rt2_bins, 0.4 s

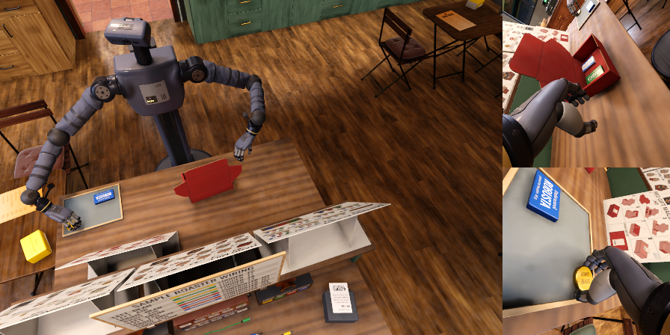R 499 -564 25, 24 -8 -97, 42 90 3, 55, tips 15 12 125, 21 83 125, 4 83 125, -13 81 122, -27 82 109. L 450 352 136, 22 5 -97, -24 97 0, 45, tips 15 -17 124, 21 -77 125, 4 -76 125, -12 -77 122, -28 -80 109. Base. Camera 1353 106 1382, -54 17 -82, 31 95 -1

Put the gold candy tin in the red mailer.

0 128 128 128 128 128 128 170 129 141 125 128 119 127 129 121 127 128 123 128 128 123 128 128 128 128 128 128 128 135 128 128 128 128 128 128 128 128 128 128 128 128 128 128 128 128 128 128
